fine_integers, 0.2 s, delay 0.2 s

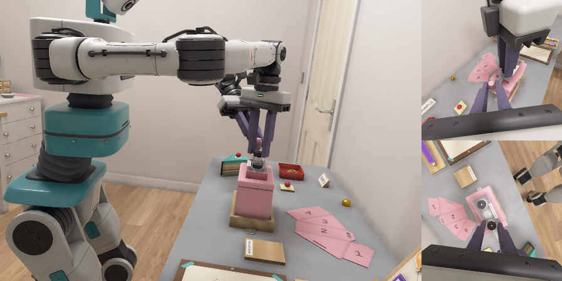R 521 -111 174, 0 0 -100, -70 72 0, 34. L 534 -37 178, 39 -63 -67, -85 -53 0, 20. Base. Camera 326 -923 396, 7 97 -24, 100 -5 8
52077,-11114,17431,-11787,29098,41,3368,53357,-3681,17839,22313,-12390,9963,2024,0,0,0

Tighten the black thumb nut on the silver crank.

52102,-11142,17420,-11772,29097,33,0,53374,-3702,17828,22313,-12392,9966,0,-1,-6,-1
